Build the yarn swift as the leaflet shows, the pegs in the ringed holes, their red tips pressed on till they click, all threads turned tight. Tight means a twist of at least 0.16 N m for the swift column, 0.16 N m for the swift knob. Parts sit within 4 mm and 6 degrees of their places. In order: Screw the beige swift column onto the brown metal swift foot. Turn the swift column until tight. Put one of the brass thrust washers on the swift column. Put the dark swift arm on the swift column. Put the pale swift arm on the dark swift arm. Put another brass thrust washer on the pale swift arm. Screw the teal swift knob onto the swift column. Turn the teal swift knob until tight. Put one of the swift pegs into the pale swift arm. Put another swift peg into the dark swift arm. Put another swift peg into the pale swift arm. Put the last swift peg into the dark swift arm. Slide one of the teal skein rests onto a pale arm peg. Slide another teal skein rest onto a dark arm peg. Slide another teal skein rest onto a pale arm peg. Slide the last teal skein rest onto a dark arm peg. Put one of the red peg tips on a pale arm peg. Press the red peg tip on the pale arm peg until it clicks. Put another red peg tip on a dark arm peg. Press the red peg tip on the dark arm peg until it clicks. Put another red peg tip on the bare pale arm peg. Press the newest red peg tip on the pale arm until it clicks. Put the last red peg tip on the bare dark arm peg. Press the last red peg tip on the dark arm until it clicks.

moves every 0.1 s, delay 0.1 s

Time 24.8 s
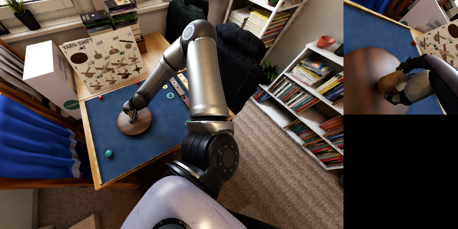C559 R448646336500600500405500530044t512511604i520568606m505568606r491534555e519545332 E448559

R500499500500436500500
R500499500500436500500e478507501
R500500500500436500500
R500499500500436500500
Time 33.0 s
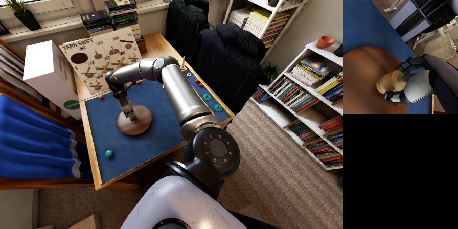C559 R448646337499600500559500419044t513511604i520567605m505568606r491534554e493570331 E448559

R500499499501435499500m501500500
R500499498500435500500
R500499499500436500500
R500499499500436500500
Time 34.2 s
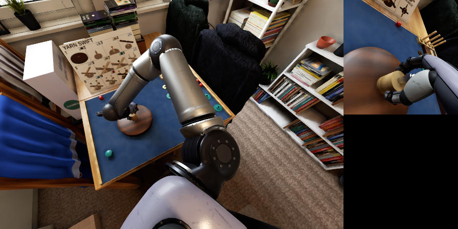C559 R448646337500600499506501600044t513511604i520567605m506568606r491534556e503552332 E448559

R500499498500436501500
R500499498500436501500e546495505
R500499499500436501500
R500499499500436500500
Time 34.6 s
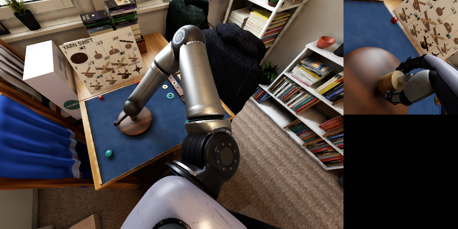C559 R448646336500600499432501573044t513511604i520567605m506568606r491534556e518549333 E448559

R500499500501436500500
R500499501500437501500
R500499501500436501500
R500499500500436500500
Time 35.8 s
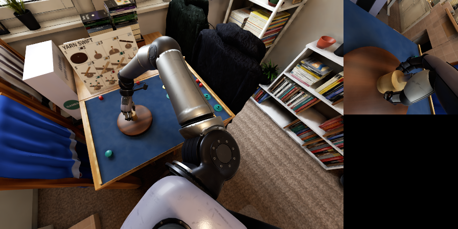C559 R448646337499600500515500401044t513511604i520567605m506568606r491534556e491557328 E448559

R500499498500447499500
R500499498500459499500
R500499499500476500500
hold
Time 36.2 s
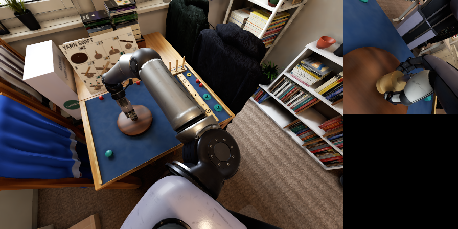C559 R448646337500600500563500422044t513511604i520567605m506568606r491534556e483559324 E448559

hold
hold
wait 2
R500500498
hold
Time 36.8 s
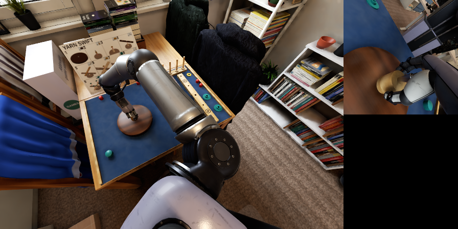C559 R448646337500600500566500425044t513511604i520567605m506568606r491534556e482559323 E448559

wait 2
R500500498500501500500t500504500i500496500m500495500
R500500499500502500500t500505500i500495500m500494500
R500500499500503500500t500505500i500495500
R500499499500505500500t500504500i500495500m500494500
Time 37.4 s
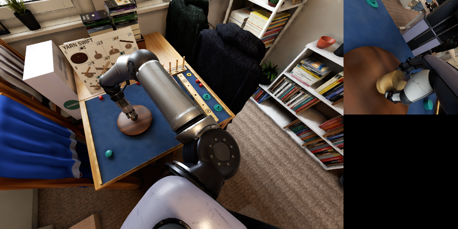C559 R448646337500600500565500424036t513515604i520563605m506563606r491534556e482560324 E448559

R500499499500508500500t500499500i500495500m500494500
R501500499500514500500t500501500i500499500m500499499
R500500499501531500500t501506499i500498499m499497498r500500499
R500500500501548500500t501513498i499496499m499495498r500500497
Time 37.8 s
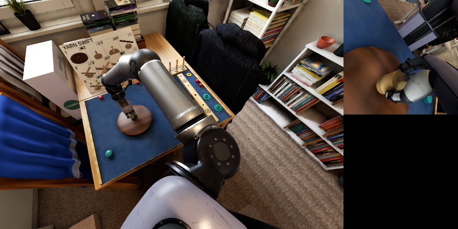C559 R448647337500600500549500413034t512515604i520561605m506561605r491534555e485559325 E448559

R500499500500559500500t502515497i499494499m499493498
R501498500499563500500
R501499499499564500500t502514497i499492498m500492498r500500498
R500499499500565500500r500500498e541477508
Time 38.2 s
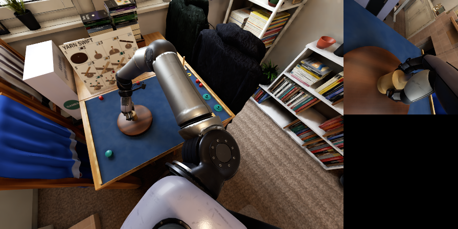C559 R448647337500600500466500406032t512517604i520561605m505561605r491534552e498555331 E448559

R500498498500565500500r500500498
R500498499500564500500r500500498
R500498499500564500500
R500498499500564500500i499493499m500493498r500501498
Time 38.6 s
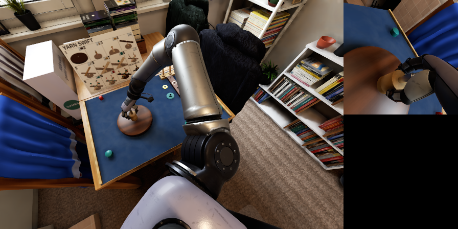C559 R448647337500600500413500451032t512516604i520561605m505560605r492534550e512547332 E448559

R501498498500564500500
R501498498500564500500
R500499498500563500500t503515497r500501498e518513506
R500498498501563500500
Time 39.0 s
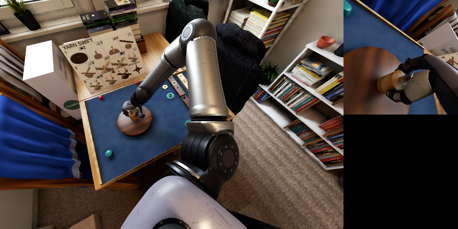C559 R448647337500600499405500530032t511516604i520561605m505560605r491535548e520547333 E448559

R501498498501563499500
R500498498501564499500
R500499498501564500500
R499498498501564500500
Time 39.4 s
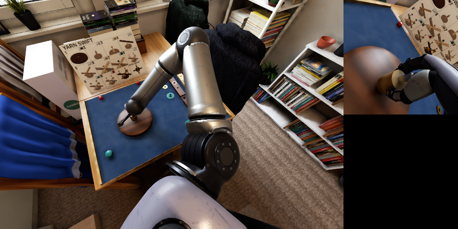C559 R449647337500600499456501590032t513517604i520561605m505560605r491536547e512551333 E448559

R499498498501563500500e457512493
R499498498500563500500
R499498498500564500500
R499498499500564500500
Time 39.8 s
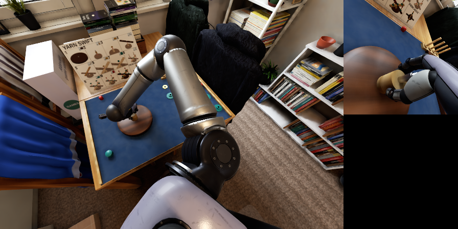C559 R449647337500600499534501594032t513516604i520561605m505560605r491536547e498556331 E448559

R499498499500564499500
R499498499500563500500
R499498499500563500500
R499498499500564500500
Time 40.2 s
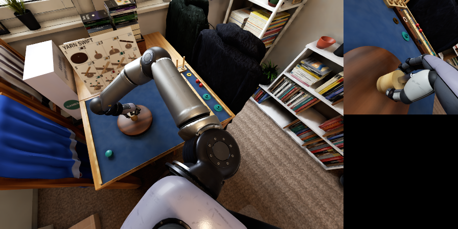C559 R449647337500600500591500541032t512517604i520561605m505560605r491536547e490563328 E448559

R500498499500564500500
R500498499501564500500
R500498499501563500500
R500498499500564500500
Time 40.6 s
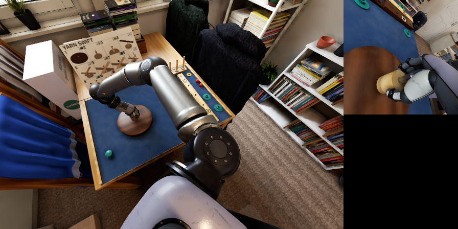C559 R449647336500600500592500462032t513516604i520561605m505560605r491536547e489569329 E448559

R500498500500564500500
R500498500500564500500
R501498499500564500500
R501498499500564500500
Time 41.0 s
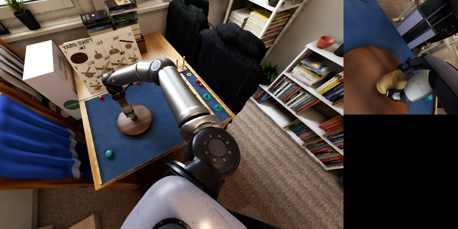C559 R448647336500600500536500407032t512516604i520561605m505560605r491536547e499571333 E448559

R501498499500564500500
R501498499500562500500
R501498499500553501500
R501498499500541501500
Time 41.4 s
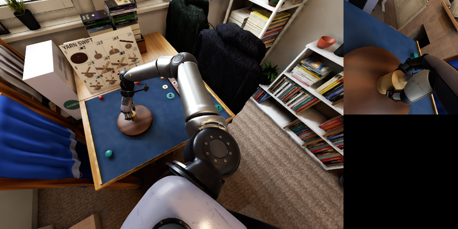C559 R448647336501600499462500408032t512517604i520561605m505560605r491536547e516569337 E448559

R501498498500525501500
hold
hold
hold
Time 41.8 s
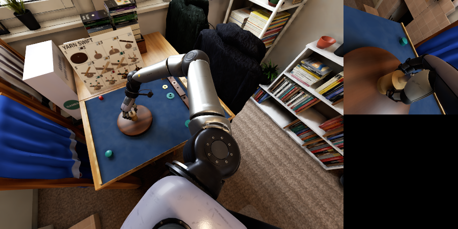C559 R448647336500600499442499418032t512517604i520561605m505560605r491536547e521568337 E448559

R501498498501498500500t503511498i499494499m500495499
R501498498501497500500t501504500i500498500m500498500
R501498498501493500500t500499500i500501500m500501500
R501498498501486500500t500498500i500502500m500502500
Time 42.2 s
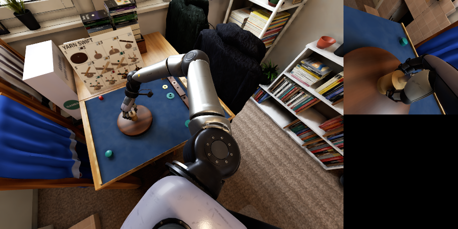C559 R448647336500600499445499417034t512516604i520562606m505561606r491536547e521568337 E448559

R500499499501468500500t500497500i500503500m500503500
R500500499501451500500t500496500i500505500m500504500
R499500499500440500500m500506499r500499504
R499499499500437500500t501498500i500503500m500504499
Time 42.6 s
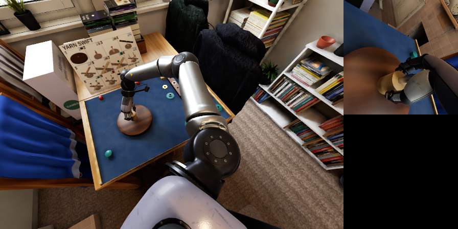C559 R448647337500600500493500400042t511512604i520566606m505566606r491536548e508570336 E448559

R499499499500436500500r500500505
R500499499500436500500r500499505
R500499499501435500500
R500499499501435500500r500499503
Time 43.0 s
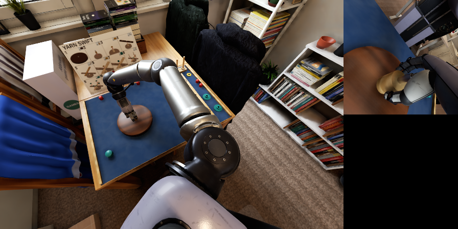C559 R448646337500600499567500426044t512511604i520567606m505568605r492534554e493571331 E448559

R500499499501435500500
R500499499501436500500
R501499499500436500500
R500499499500436500500
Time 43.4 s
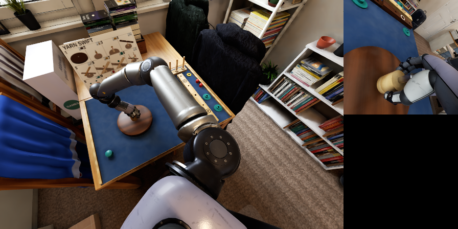C559 R449647337500600500600500498044t512511604i520567606m505568605r492534555e489567328 E448559

R500499499500436500500
R500499498501436500500
R500499498501436500500e519482506
R500499499500437500500
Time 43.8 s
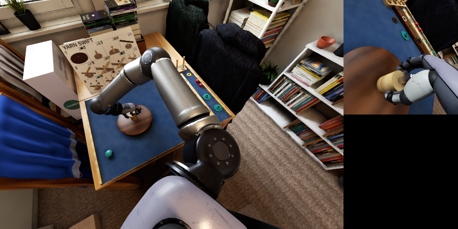C559 R449647337500600500570500572044t512511604i520567606m505568605r492534555e492559329 E448559

R500499499500437500500
R500498499500437500500
R500498498500436500500
R500499498500436500500
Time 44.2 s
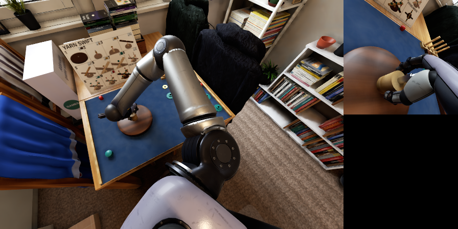C559 R448646337500600499486501599044t512511604i520567606m505568605r492534555e504553332 E448559

R500499498500436501500
R500499499500436501500e547496505
R500499499500436501500
R500500499500436500500
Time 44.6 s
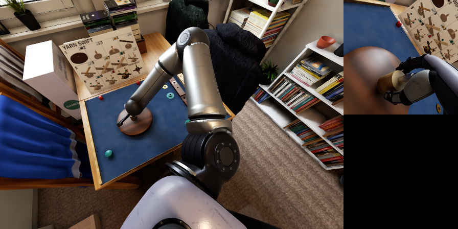C559 R448646336500600499425501566044t512511604i520567606m505568605r492534555e519551334 E448559

R499499500500436500500
R499499501500437501500
R499498501500437501500
R500499500500436500500
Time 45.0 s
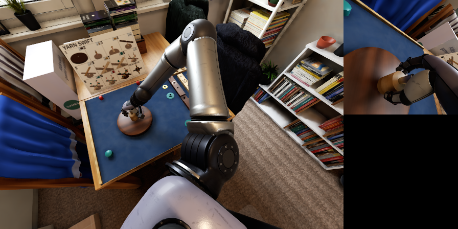C559 R448646337500600500400500492044t512511604i520567606m505568605r492534555e517545332 E448559

R501499499500436500500e468507498
R501499498500436499500
R500499498499436499500
R500499498499436499500
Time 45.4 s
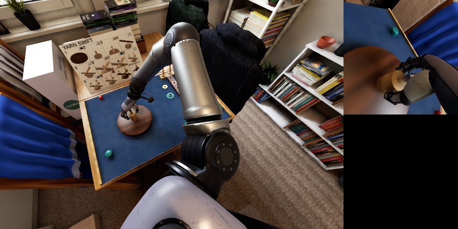C559 R448646337500600501438500422044t512511604i520567606m505568605r492534555e505549331 E448559

R500499499499437499500
R500499499500437500500
R500499498500437500500
R501499498500438500500
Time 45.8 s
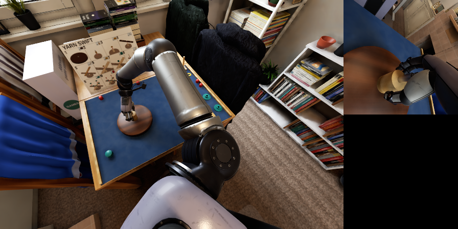C559 R448646337499600500514500401044t512511604i520567606m505568605r492534555e491557328 E448559

R500499498500447499500
R500499498500459499500
R500499498500476499500
hold
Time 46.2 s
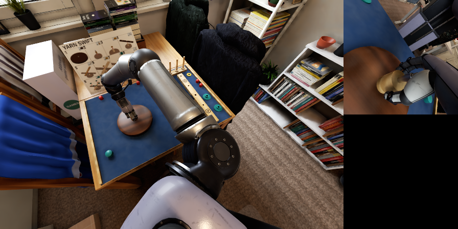C559 R449646337500600499565499424044t512511604i520567606m505568605r492534555e483559324 E448559

hold
hold
Rt500504500i500496500m500496500
R500500499500502500500t500505500i500495500m500495500
R500500500500504500500t500505500i500495500
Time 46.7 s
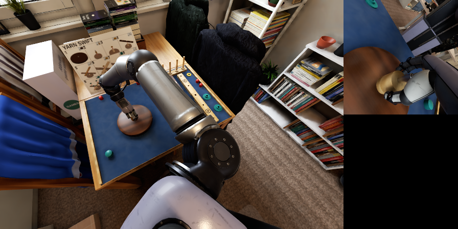C559 R448646337500600500565499424039t512514604i520565606m505565605r492534555e482560323 E448559

R500500500500506501500t500504500i500494500m500495500
R500499500500509501500t500499500i500494500m500496500
R500499499501514500500i500499500m500496500
R500499499501530500500t501505499i499497499m500498499
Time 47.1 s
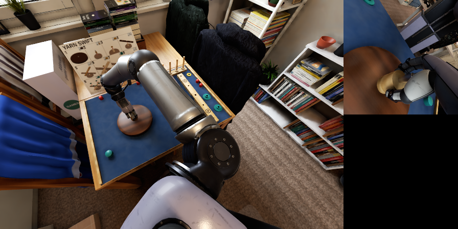C559 R448647337500600499558500419034t512515605i520561606m505562605r492534555e484560325 E448559

R499499499500545500500t502516497i499492498m500494498r500500498e521492511
R500499500500544500500t502525494i498487497m500490497
R500499500500534500500t503525493i498486496m500488496r500500497
R500499499500525500500t503525493i498485496m500487496
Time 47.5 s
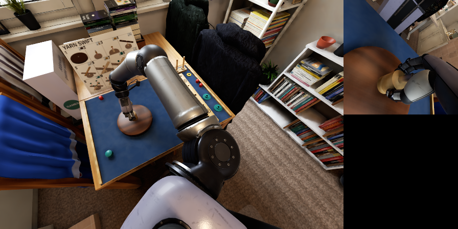C559 R448647337500600500515500401031t512518604i520561605m505562605r492534554e490557328 E448559

R499499499500522500500r500500498
R500499499500521500500r500500498
R500499499500521500500r500500498
R500499499500521500500
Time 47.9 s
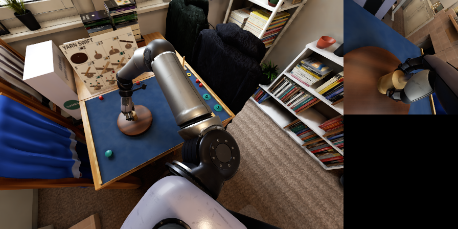C559 R448647337500600500486500401031t512517604i520560605m505561605r492534551e495555330 E448559

R500499500500521500500r500500498
R500499500500521500500
R500499500500521500500
R500499500500521500500r500501498
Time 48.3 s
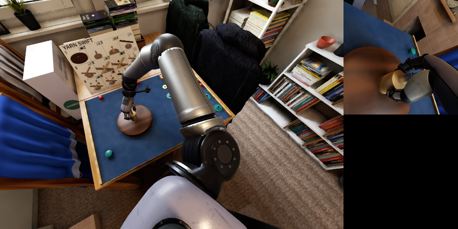C559 R448647337500600500460500408031t512517604i520560605m505561605r492534549e501552331 E448559

R500499499500523500500
R500499500500536501500
R499499500500550501500
R499499499500559500500r500501499
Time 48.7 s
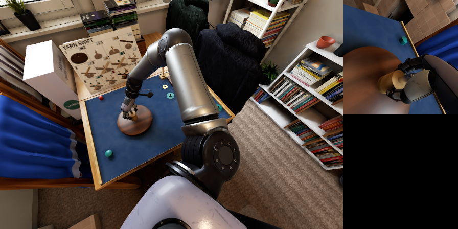C559 R448647337500600500430500429031t512517604i520560605m505561605r492535547e509549332 E448559

R500499499500562500500
R500499500500563500500
R500499500500563500500e526505504
R500499500500563499500
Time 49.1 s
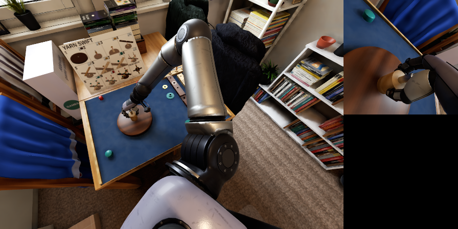C559 R448647337500600499400500499031t512517604i520560605m505561605r492536546e519546332 E448559

R500499500500563499500t504526492e508520507
R500499500501563499500
R500499500501562500500
R500499499501554500500
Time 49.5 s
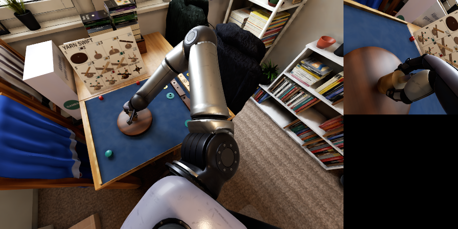C559 R448647337500600499430501571031t512517604i520560605m505561605r492536546e517552334 E448559

R500498499501545500500
R500498499501538500500e473506497
R500498500501536500500
R500499499501535500500
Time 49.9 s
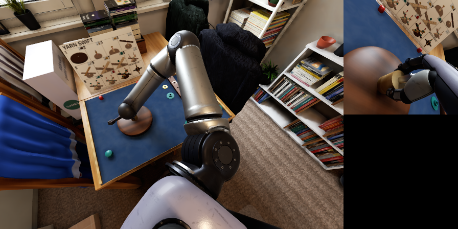C559 R448647337500600499480501598031t512517604i520560605m505561605r492536546e507554333 E448559

R500498499500535499500
R500498499500536499500
R500498499500536500500
R500498499501536500500
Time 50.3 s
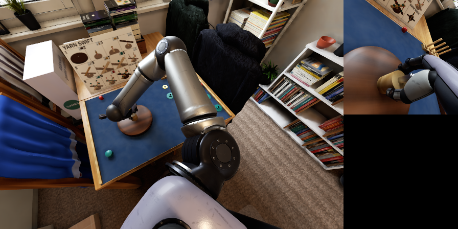C559 R449647337500600499525501597031t512517604i520560605m505561605r492536546e498556331 E448559

R500499499501535500500
R500498499500535500500
R501498499500534500500t509526492i498487497
R501499499500492500500
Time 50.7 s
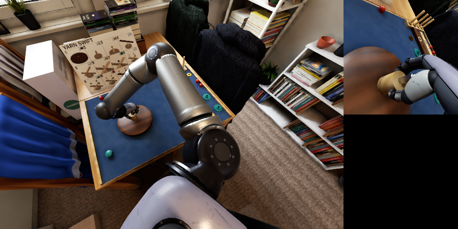C559 R448647337500600500564500577030t507518604i521559605m506561605r492536546e493560330 E448559

Rt513526492
hold
hold
hold
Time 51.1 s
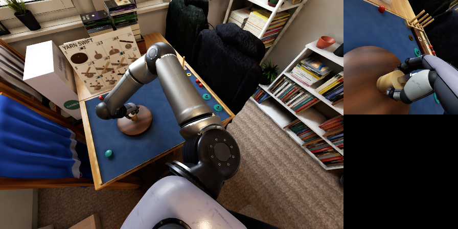C559 R448647337500600500554500584030t513517605i521560606m505560605r492536546e494558330 E448559

R499499500500502500500
R499499500500504500500
R499499499500508500500
R499499499501511500500
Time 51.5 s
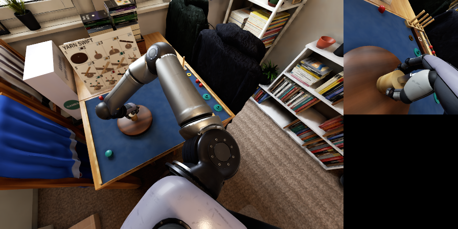C559 R448647337500600500556500583030t512517604i521560606m505560605r492536546e494559330 E448559

R499499499501511500500
R499499499500509500500
hold
hold
